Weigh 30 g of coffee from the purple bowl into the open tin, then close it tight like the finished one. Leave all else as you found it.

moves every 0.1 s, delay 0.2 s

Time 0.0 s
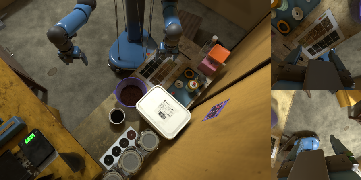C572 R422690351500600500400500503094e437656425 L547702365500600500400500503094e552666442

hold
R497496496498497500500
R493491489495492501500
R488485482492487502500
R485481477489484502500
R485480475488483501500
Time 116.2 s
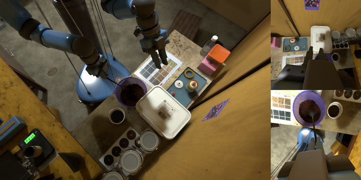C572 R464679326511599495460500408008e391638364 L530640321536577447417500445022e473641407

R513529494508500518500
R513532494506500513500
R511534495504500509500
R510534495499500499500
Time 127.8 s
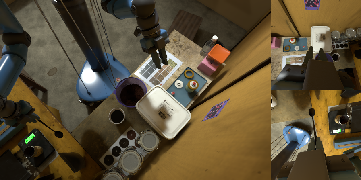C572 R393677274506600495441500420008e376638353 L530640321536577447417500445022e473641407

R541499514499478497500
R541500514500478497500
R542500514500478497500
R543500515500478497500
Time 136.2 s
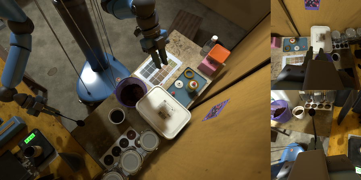C572 R397701281565569469457500410008e372641375 L530640320535577447417500445022e473641407

R461506494500519500500
R464506495500518500500
R469506496500517501500
R473505496500514501500
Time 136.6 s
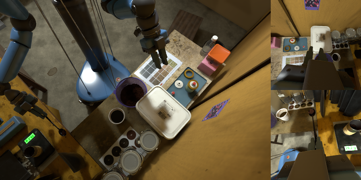C572 R380703278554569452433500426008e374640379 L530640320535577447417500445022e473641407

R478504497500512500500
R482504498500510500500
R486503498500507500500
R491502499500505500500
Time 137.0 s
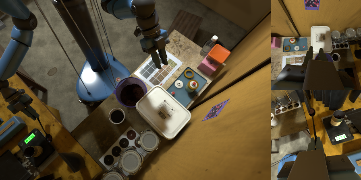C572 R370705277543569442420500440008e375640381 L530640320535577447417500445022e473641407

R496501499
hold
R500500500
hold
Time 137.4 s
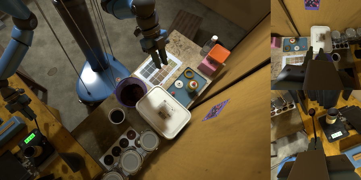C572 R367706277540570441417500444008e375640381 L530640320536577447417500445022e473641407

hold
R497500499500503500500
R494501497500506500500
R491501495500509500500
R488502493500512500500
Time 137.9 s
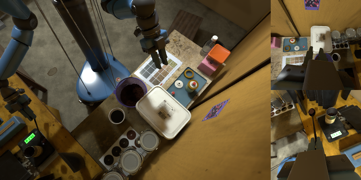C572 R366706276538570439415500447008e375640381 L530640320536577447417500445022e473641407

R486502491500514500500
R487502490500515500500
R488502490500513501500
R491501491501510501500
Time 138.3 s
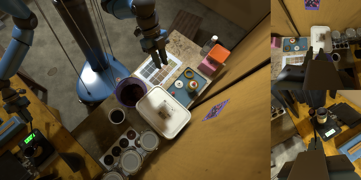C572 R360707272525570433406500466008e375640381 L530640320536577447417500445022e473641407

R494495494505507501500
R497490497509504502500
R499487498513501503500
R500484498516500504500
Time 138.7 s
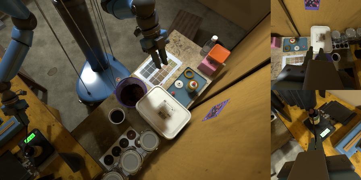C572 R357705269516575436403500477008e374640380 L530640320536577447417500445022e473641407

R501479495520500505500
R502476492523500506500
R502475489525500506500
R503475487526500505500
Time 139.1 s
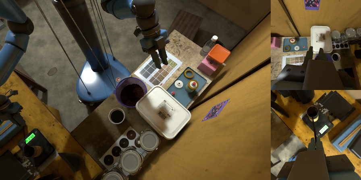C572 R358697267509591460403499477008e371640369 L530640321536577447417500445022e473641407

R504477483526500505500
R505478480525499506500
R505479478525499506500
R506482477524500505500
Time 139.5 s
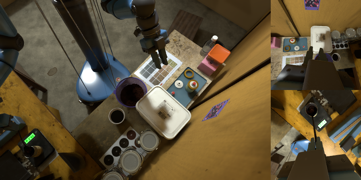C572 R359687260500600497403499477008e368635341 L530640320536577447417500445022e473641407

R506486479520500504500
R504490484515500504500
R502494492508500502500
hold
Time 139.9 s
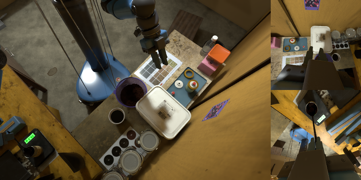C572 R362681251493596528403499477008e369619315 L530640320536577447417500445022e473641407

hold
hold
hold
hold
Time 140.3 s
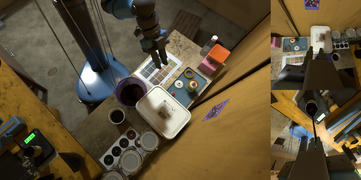C572 R362680251493595530403500477008e369618313 L530640321536577447417500445022e473641407

hold
hold
hold
hold
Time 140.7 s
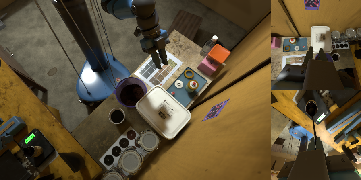C572 R362680251493595530403500477008e369618313 L530640320535577447417500445022e473641407

R498501508493500498500
R496502515486500497500
R496501520482500496500
R500497524479498495500
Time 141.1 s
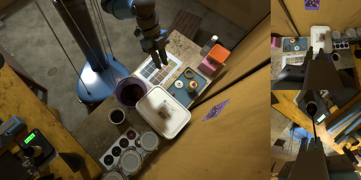C572 R361681254495598520403500477008e369625322 L530641320535577447417500445022e473641407

R506495527478496494500
R515493527480494495500
R523492524482493496500
R529493520484492496500
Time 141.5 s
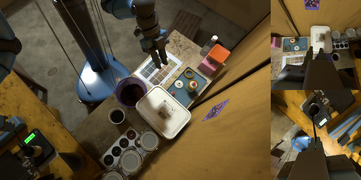C572 R364678265503599488404499472008e370637349 L530640321536577447417500445022e473641407

R533494518484492495500
R537495517484491495500
R540496516485490495500
R544498515485490495500
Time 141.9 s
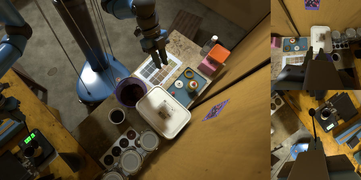C572 R378676273512593465408497460008e372641371 L530640320536577447417500445022e473641407

R548500514485489495500
R554503514487488494500
R558506512489487494500
R562511510491486493500
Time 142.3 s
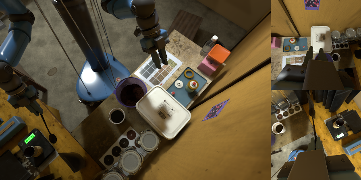C572 R399675280526582449416493447008e369640387 L530640321536577447417500445022e473641407

R563515507493485493500
R559521501496486493500
R553525496499487492500
R541523493500489493500
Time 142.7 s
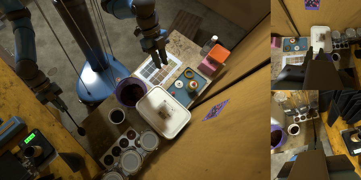C572 R426682283544573448428494431008e366640386 L530640320536577447417500445022e473641407

R527519492501493495500
R513511494501496498500
R503503498
hold
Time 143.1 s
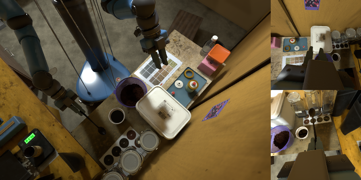C572 R439690280555570454436500423008e370640378 L530640320535577447417500445022e473641407

hold
R500500500
R500504500e500504500 L500504500e500504501
R500511500e500511500 L500511500e500511501
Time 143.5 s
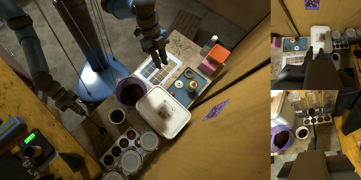C572 R438690280555570454436500423008e370640378 L530640321536577447417500445022e473641407

R500517500e500518500 L500517500e500518500
R500522500e500521500 L500522500e499521501
R500525500e500521500 L500525500e498521503
R500524500e500520500 L500525500e498520503
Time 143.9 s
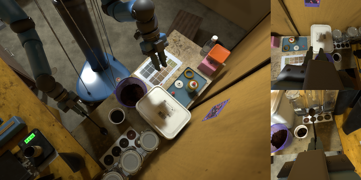C572 R438697280555570454436500423008e370647378 L530648320536577447417500445022e473647407

R500521500e500520500 L500521500e499520502
R500519500e500520500 L500519500e500520500
R500519500e500520500 L500518500e500520500
R500518500e500520500 L500518500e500520499
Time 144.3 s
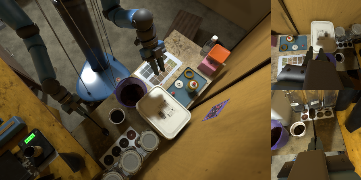C572 R438707280555570454436500423008e370656378 L530658320536577447417500445022e472656408

R500519500e500520500 L500519500e500520500
R500520500e500520501 L500519500e500520500
R500519500e500520501 L500519500e500520500
R500514500e499520501 L500515500e501520498
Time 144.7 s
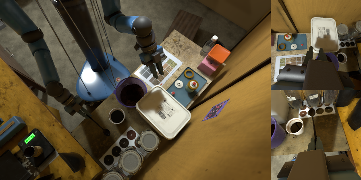C572 R438716280555570454436500423008e370665377 L530667320536577447417500445022e473665408

R500508500e499515501 L500508501e502516497
hold
L500500500
hold
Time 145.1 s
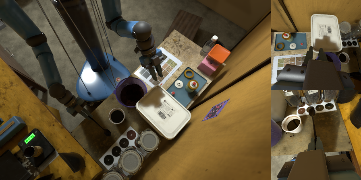C572 R439720280555570454436500423008e370671378 L530671321536577447417500445022e473671407

hold
hold
R505509496
R509518492500501500500
R507526493
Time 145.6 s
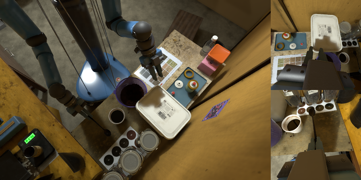C572 R439721280555570454436500423008e370671377 L530671320536577447417500445022e473671407

R502530498
R500525500
R500517501
R500508501
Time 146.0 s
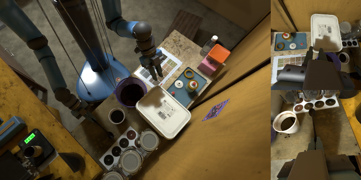C572 R441732278555570454436500423008e372671373 L530671320535577447417500445022e473671407

R500502500
hold
hold
R499500500500500500510
